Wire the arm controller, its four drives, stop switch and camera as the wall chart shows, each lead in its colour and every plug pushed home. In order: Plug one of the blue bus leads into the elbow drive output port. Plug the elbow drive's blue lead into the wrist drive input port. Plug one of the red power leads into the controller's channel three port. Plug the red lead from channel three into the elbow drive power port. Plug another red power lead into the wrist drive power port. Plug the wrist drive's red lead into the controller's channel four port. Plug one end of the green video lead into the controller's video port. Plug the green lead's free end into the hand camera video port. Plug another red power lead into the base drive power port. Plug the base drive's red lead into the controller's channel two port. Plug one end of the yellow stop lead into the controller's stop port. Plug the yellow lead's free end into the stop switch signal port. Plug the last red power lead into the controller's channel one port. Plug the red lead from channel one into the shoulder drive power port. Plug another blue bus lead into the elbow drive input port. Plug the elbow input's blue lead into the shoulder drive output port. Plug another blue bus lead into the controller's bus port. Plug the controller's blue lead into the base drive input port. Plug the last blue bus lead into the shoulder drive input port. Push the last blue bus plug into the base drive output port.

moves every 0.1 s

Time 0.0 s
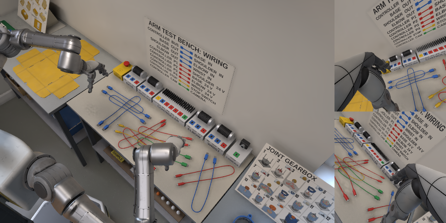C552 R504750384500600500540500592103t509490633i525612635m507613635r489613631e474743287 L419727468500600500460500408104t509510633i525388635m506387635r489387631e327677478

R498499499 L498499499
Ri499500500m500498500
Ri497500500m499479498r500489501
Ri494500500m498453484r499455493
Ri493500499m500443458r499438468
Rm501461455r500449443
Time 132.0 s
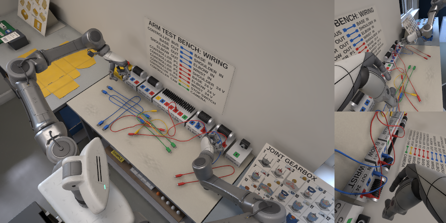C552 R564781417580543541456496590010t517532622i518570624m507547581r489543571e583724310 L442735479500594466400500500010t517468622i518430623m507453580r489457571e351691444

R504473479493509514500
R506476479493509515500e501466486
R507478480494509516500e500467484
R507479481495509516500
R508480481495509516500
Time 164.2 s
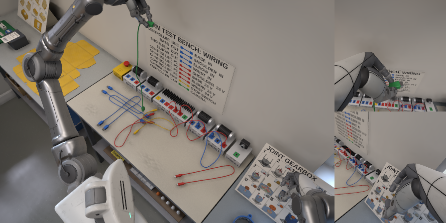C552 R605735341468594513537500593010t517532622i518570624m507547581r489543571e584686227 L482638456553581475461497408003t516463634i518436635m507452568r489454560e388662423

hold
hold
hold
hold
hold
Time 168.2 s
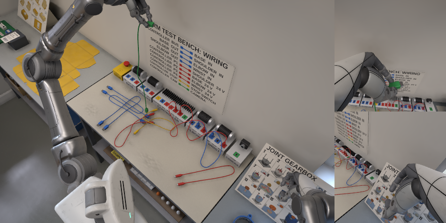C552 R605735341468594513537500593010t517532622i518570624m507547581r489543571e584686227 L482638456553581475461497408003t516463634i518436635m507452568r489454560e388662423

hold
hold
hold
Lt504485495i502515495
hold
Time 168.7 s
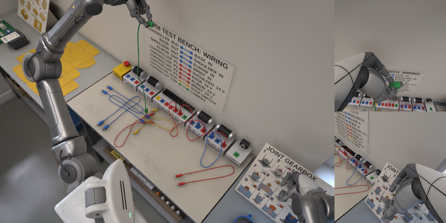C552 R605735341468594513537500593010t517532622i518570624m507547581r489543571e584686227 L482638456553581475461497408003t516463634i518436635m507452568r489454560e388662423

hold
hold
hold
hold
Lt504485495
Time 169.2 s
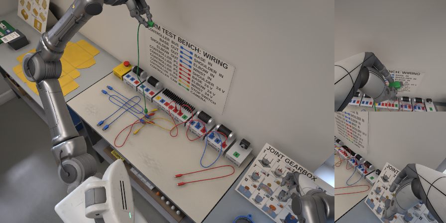C552 R605735341468594513537500593010t517532622i518570624m507547581r489543571e584686227 L482638456553581475461497408003t516462634i518436635m507452568r489454560e388662423

Lt504485495
Lt504485495
Lt505485495
Lt505485495
Lt505485495
Lt505485495
Lt505485495
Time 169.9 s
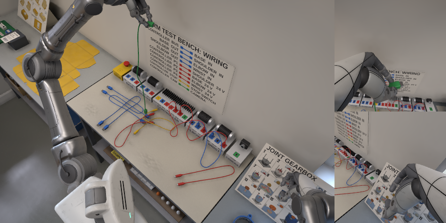C552 R605735341468594513537500593010t517532622i518570624m507547581r489543571e584686227 L482638456553581475461497408003t516462634i518436635m507452568r489454560e388662423

Lt505485495
Lt505485495
Lt505485495
Lt505485495
L501499495t505485495
L506499487501500501500t505485495
L511499478501501503500t505485495
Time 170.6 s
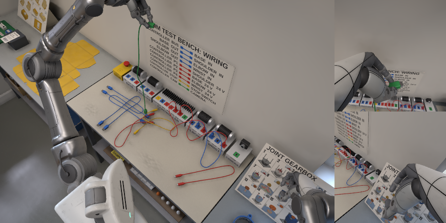C552 R605735341468594513537500593010t517532622i518570624m507547581r489543571e584686227 L484638454553581475461497408003t516462634i518436635m507452568r489454560e389662423

L516500470502502505500t505485495
L521501464503502506500t505485495
L524503459503502507500t505483494i502517494e518485495
L526506454504502509500t505479492i503521492e521482493
L526509453504503510500t506476491i504524490e524482493
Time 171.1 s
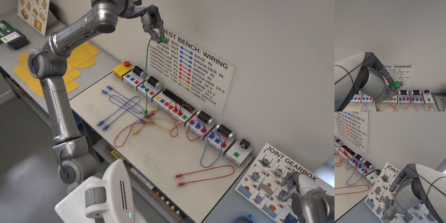C552 R605735341468594513537500593010t517532622i518570624m507547581r489543571e584686227 L495640434541589479459497409002t517462634i517436635m507452568r489454560e397655421

L526513454504503510500t506473489i505527488
L525519457505503510500t506470486i505530485
L522526461505503510500t507467484i506533483
L518535467505503511500
L513542476506504511500e517496499
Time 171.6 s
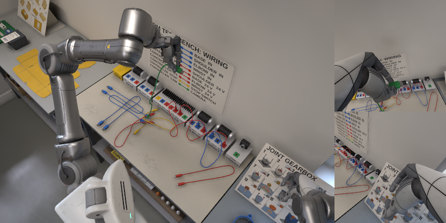C552 R605735341468594513537500593010t517532622i518570624m507547581r489543571e584686227 L508653411522597486455497411001t517461633i517436635m507452568r489454560e410648418

L508548487506504511500
L503551496506503512500
L501552503506503512500
L501551508507504512500t506470486i506531485
L502551512507504512500t505478491i504524490m500499499r500499500e514510510
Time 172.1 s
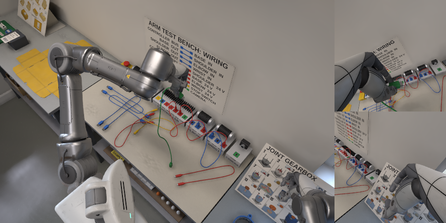C552 R605735341468594513537500593010t517532622i518570624m507547581r489543571e584686227 L510682410499600499449498414001t517461633i517436635m507452568r489454560e416651422

L503551515507503512500t505486495i503516494e516510509
L503550517507503512500t505485494i502518493e518512511
L503549519508504511500t505484495e520515512
L503548522508504511500t505485495i502517494e521516512
L503548524508503511500t505482494i502519493r500501500
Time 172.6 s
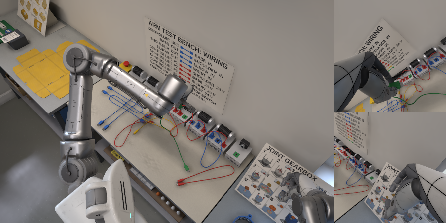C552 R605735341468594513537500593010t517532622i518570624m507547581r489543571e584686227 L512709421476596514444498417003t516462634i518436635m507451567r489453560e426658427

L504547525509503511500t505478492i503522491m500501501
L504546525509504511500t506475490i505526489
L504545527508504510500t506472488i506529487
L504545528508503510500t507469485i507532484e522522509
L504546528509503509500t507467484i507533483e524522507
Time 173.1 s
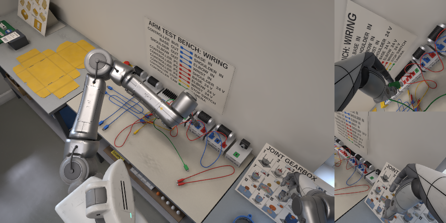C552 R605735341468594513537500593010t517532622i518570624m507547581r489543571e584686226 L515735436458586530439498421001t517462633i517436635m507452568r489454560e438669433

L505545528509503509500
L505545528509503509500
L506546528508503508500
L506546528508503507500e524530505
L507545528508503507500e524530503
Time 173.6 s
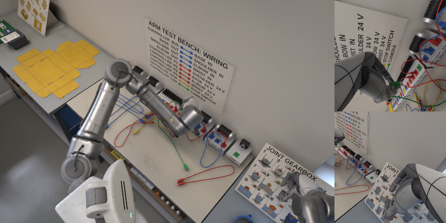C552 R605735341468594513537500593010t517532622i518570624m507547581r489543571e584686226 L518760452446571544436499424001t517461633i517436635m507452568r489454560e452684436

L508545527507504507500e526533501
L509544525507503506500e524534500
L510542524506502505500e522534499
L510537521505502503500e519531498
L509530517504502502500e516526497
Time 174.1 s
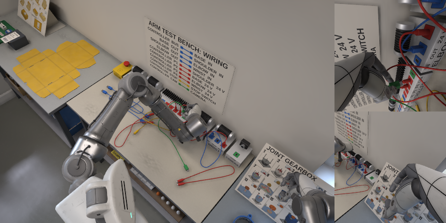C552 R605735341468594513537500593010t517532622i518570624m507547581r489543571e584686226 L524784466440559554433499426001t517461633i517436635m507452568r489454560e464702436

L507523512t504467484i507535482e513523497
L505516509t504467484e508517498
L503510507t504467484
L501504503t503469486i506533484
Lt502476491i504526489m500499499r500499500
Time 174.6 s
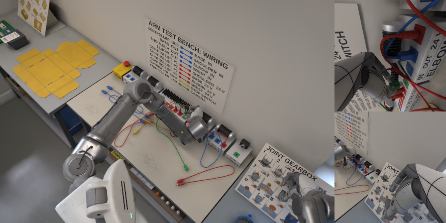C552 R605735341468594513537500593010t517532622i518570624m507547581r489543571e584686226 L527792470440557556432500427001t517461633i517436635m507452568r489454560e468709435

Lt501484495i503518493
Lt501485495i501518493
Lt502484495
Lt502483495m500500501
Lt502483495i503518494r500501500
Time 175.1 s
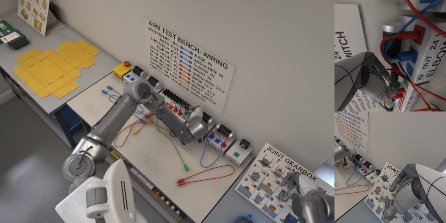C552 R605735341468594513537500593010t517532622i518570624m507547581r489543571e584686226 L527792470440557556432500427003t516463634i517436635m507451567r489453560e468709435

L499500500502500500500t502483494
L498500500504500499500t502483494
L498501500506501499500t501483494
L498501500506501499500t502483494
L498501499506500499500t502483494
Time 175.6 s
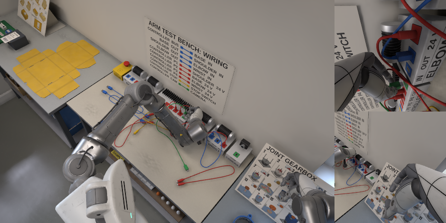C552 R605735341468594513537500593010t517532622i518570624m507547581r489543571e584686226 L527793470441554560431505428003t516463634i518436636m507451568r489454560e469711435

L498501500506500498500t502483494
L499503500505500499500t502483494
L499504500t502483494
L498504500t502483494
L498503500t502483494
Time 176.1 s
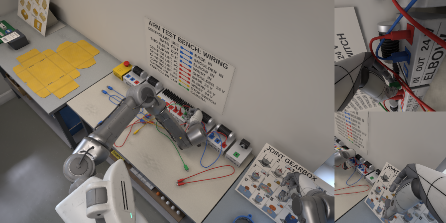C552 R605735341468594513537500593010t517532622i518570624m507547581r489543571e584686226 L527794471442550564431512428003t516463634i518436636m507451568r489454560e471714434

L498503500t502483494
L499503500t502483494
L499504500t502479492i503522491
Lt503475491i504525489
L498503501t503472489i505528487
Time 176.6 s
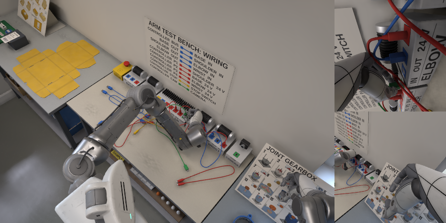C552 R605735340468594513537500593010t517532622i518570624m507547581r489543571e584686227 L527795470442550564431512428003t516463634i517437636m507451568r489454560e471715434

Lt503469487i506531485
Lt504464483i507535482
L498504501t504464483i507535481
L497506502t504464483
L497507502t504464483
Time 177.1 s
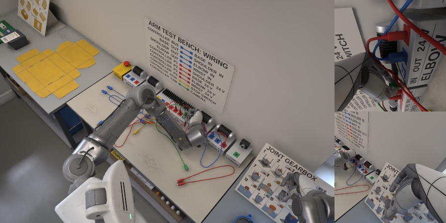C552 R605735340468594513537500593010t517532622i518570624m507547581r489543571e584686227 L527795470442550564431512428002t516463634i517437635m507451568r489454560e471715434

Lt504464483
Lt504464483
Lt504464483
Lt504464483
L497503502t504464483
L498499501t504464483e501495499
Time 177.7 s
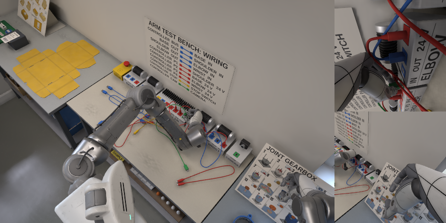C552 R605735340468594513537500593010t517532622i518570624m507547581r489543571e584686227 L527795470442550564431512428002t516462634i517437635m507451568r489454560e471715434

L498497501t504464483
L498495500t505464483
L498494500t505464483
Lt503471488i505529487
Lt502479493i503521492m500500499r500499499
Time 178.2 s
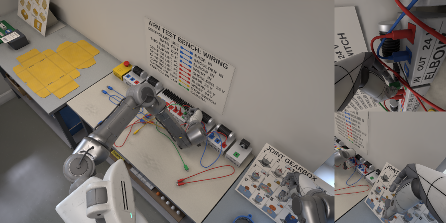C552 R605735341468594513537500593010t517532622i518570624m507547581r489543571e584686226 L527794471442550564431512428002t516462634i517437636m507451568r489454560e471713434

Lt502482494i503518493r500499500
Lt502482494
L499500499498501500500t502482494m499500500r500500501
L499499498495502501500t502482494
L499499498495501501500t502482494i502519493
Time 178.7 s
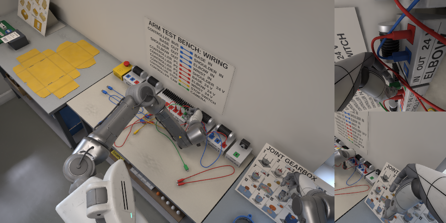C552 R605735341468594513537500593010t517532622i518570624m507547581r489543571e584686226 L527794470442552563430509429003t516463634i518437636m507451567r489453560e470712434

L500500499t502481494m500500501
L499501500499500500500t502481494
L499502500t502481494
L499503500t502482494
L498504500t502482494
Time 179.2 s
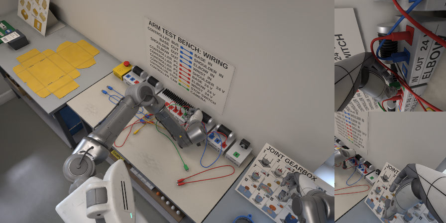C552 R605735341468594513537500593010t517532622i518570624m507547581r489543571e584686226 L527795470442553562430507429003t516463635i517436636m507451568r489453560e470712434

L498503500t502482494
Lt502480493i504521492
Lt503476491i505524490
Lt503473489i505528488
Lt504468486i507532485
